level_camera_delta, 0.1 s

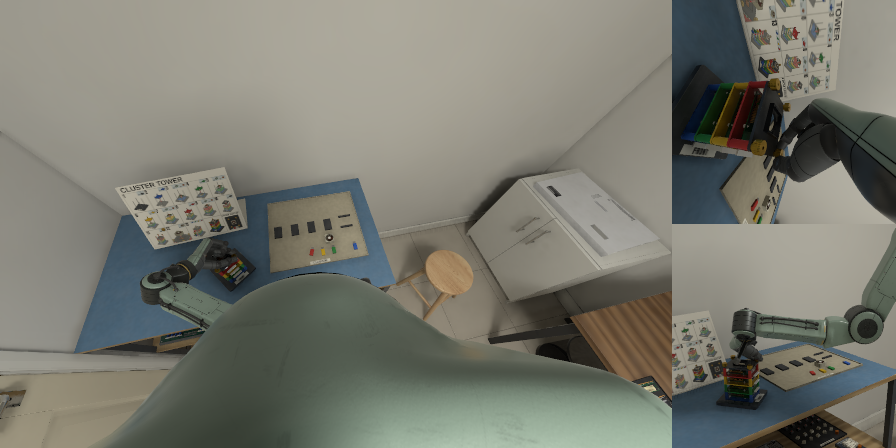R -395 785 349, 66 70 27, -37 -1 93, 1, tips 19 41 149, 25 71 150, 8 52 79, -13 49 71. Base. Camera 941, 0 85 53, 100 0 0

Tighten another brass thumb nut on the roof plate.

R500501500499516499499t504528489i501473488m500500498r500501497 B500500500
